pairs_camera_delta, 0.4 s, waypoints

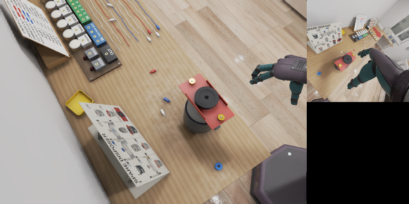R 329 -33 696, 5 41 91, -80 -53 28, 96, tips 15 -12 123, 23 106 124, 6 106 125, -10 40 66, -22 39 60. Base. Camera 1207, -5 -41 -91

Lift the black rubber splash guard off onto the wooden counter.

position x=+0 y=+0 z=+0 rotation rx=+0.2 ry=-0.2 rz=-0.2 thumb thumb_x=+0 thumb_y=+0 thumb_z=+0 index index_x=+0 index_y=+0 index_z=+0 middle middle_x=+0 middle_y=+0 middle_z=+0 ring ring_x=+0 ring_y=+0 ring_z=+0 little little_x=+0 little_y=+1 little_z=+1 | base forward=+21 left=-129 turn_left=+9.9
